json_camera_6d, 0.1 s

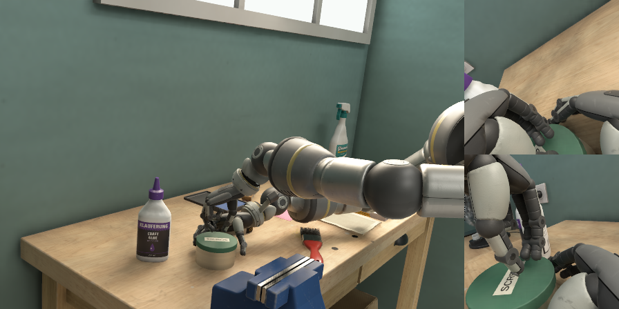R -30 211 1087, -26 71 -65, -96 -26 10, 81, tips 13 -17 100, 17 94 102, 3 96 102, -10 96 99, -23 93 82. L -30 164 1070, -9 97 23, 97 14 -20, 13, tips 13 -27 104, 20 -52 106, 5 -52 105, -8 -34 56, -18 -33 50. Camera 480, 9 -97 -23
{"right": {"position": [-0.030, 0.211, 1.087], "rotation": [0.095, -0.651, -0.753, -0.960, -0.260, 0.103], "gripper": 0.081, "thumb": [0.013, -0.017, 0.100], "index": [0.017, 0.094, 0.102], "middle": [0.003, 0.096, 0.102], "ring": [-0.010, 0.096, 0.099], "little": [-0.023, 0.093, 0.082]}, "left": {"position": [-0.030, 0.164, 1.070], "rotation": [0.231, -0.203, 0.952, 0.969, 0.142, -0.205], "gripper": 0.013, "thumb": [0.013, -0.027, 0.104], "index": [0.020, -0.052, 0.106], "middle": [0.005, -0.052, 0.105], "ring": [-0.008, -0.034, 0.056], "little": [-0.018, -0.033, 0.050]}}

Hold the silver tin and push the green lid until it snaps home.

{"right": {"position": [-0.030, 0.212, 1.087], "rotation": [0.094, -0.651, -0.754, -0.960, -0.259, 0.103], "gripper": 0.081, "thumb": [0.013, -0.017, 0.100], "index": [0.017, 0.096, 0.100], "middle": [0.003, 0.096, 0.101], "ring": [-0.010, 0.096, 0.099], "little": [-0.023, 0.094, 0.081]}, "left": {"position": [-0.031, 0.165, 1.070], "rotation": [0.229, -0.204, 0.952, 0.969, 0.142, -0.203], "gripper": 0.013, "thumb": [0.013, -0.026, 0.105], "index": [0.020, -0.051, 0.105], "middle": [0.005, -0.052, 0.105], "ring": [-0.009, -0.033, 0.055], "little": [-0.018, -0.033, 0.049]}}
